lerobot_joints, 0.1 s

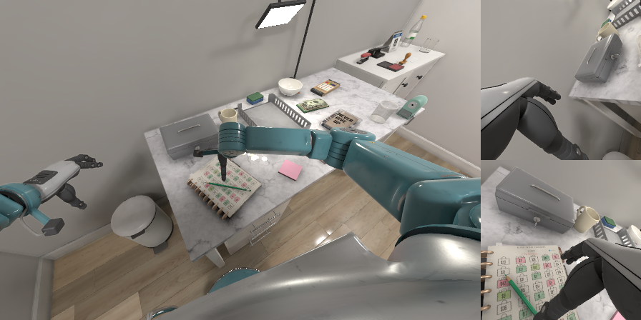R joints 65 29 -75 106 34 -90 91, 498 -92 102, -12 15 -98, 94 -30 -16, 96, tips 15 -12 123, 21 105 124, 4 106 125. L joints 36 72 -40 128 32 -49 39, 500 289 192, 33 3 -94, -89 35 -30, 96, tips 15 12 123, 21 -105 124, 4 -106 125. Torso joints 291. Base. Head -20 52. Camera 145 -26 589, 58 -21 -79, -34 -94 0
{"right_j1.pos": 65.0, "right_j2.pos": 28.6, "right_j3.pos": -74.8, "right_j4.pos": 106.0, "right_j5.pos": 33.9, "right_j6.pos": -90.2, "right_j7.pos": 90.8, "right_grip.pos": 100, "right_thumb_x.pos": 15.0, "right_thumb_y.pos": -12.3, "right_thumb_z.pos": 123.0, "right_index_x.pos": 21.4, "right_index_y.pos": 105.3, "right_index_z.pos": 124.4, "right_middle_x.pos": 4.0, "right_middle_y.pos": 106.2, "right_middle_z.pos": 124.8, "left_j1.pos": 35.6, "left_j2.pos": 71.7, "left_j3.pos": -39.9, "left_j4.pos": 127.8, "left_j5.pos": 32.3, "left_j6.pos": -49.0, "left_j7.pos": 39.2, "left_grip.pos": 100, "left_thumb_x.pos": 15.1, "left_thumb_y.pos": 12.4, "left_thumb_z.pos": 122.6, "left_index_x.pos": 20.8, "left_index_y.pos": -105.4, "left_index_z.pos": 124.3, "left_middle_x.pos": 3.9, "left_middle_y.pos": -106.2, "left_middle_z.pos": 125.4, "t1.pos": 290.7, "forward.pos": 0.0, "left.pos": 0.0, "turn_left.pos": 0.0, "pan.pos": -20.0, "tilt.pos": 52.0}

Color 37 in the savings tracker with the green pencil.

{"right_j1.pos": 68.9, "right_j2.pos": 19.3, "right_j3.pos": -80.1, "right_j4.pos": 101.7, "right_j5.pos": 33.6, "right_j6.pos": -98.9, "right_j7.pos": 101.0, "right_grip.pos": 100, "right_thumb_x.pos": 15.1, "right_thumb_y.pos": -12.8, "right_thumb_z.pos": 123.0, "right_index_x.pos": 21.4, "right_index_y.pos": 105.5, "right_index_z.pos": 124.3, "right_middle_x.pos": 4.5, "right_middle_y.pos": 106.5, "right_middle_z.pos": 125.1, "left_j1.pos": 35.5, "left_j2.pos": 71.7, "left_j3.pos": -39.9, "left_j4.pos": 127.8, "left_j5.pos": 32.2, "left_j6.pos": -48.8, "left_j7.pos": 39.3, "left_grip.pos": 100, "left_thumb_x.pos": 15.2, "left_thumb_y.pos": 12.5, "left_thumb_z.pos": 122.6, "left_index_x.pos": 20.7, "left_index_y.pos": -105.1, "left_index_z.pos": 124.1, "left_middle_x.pos": 4.0, "left_middle_y.pos": -106.3, "left_middle_z.pos": 125.6, "t1.pos": 291.1, "forward.pos": 0.0, "left.pos": -0.2, "turn_left.pos": 0.0, "pan.pos": -20.0, "tilt.pos": 52.0}
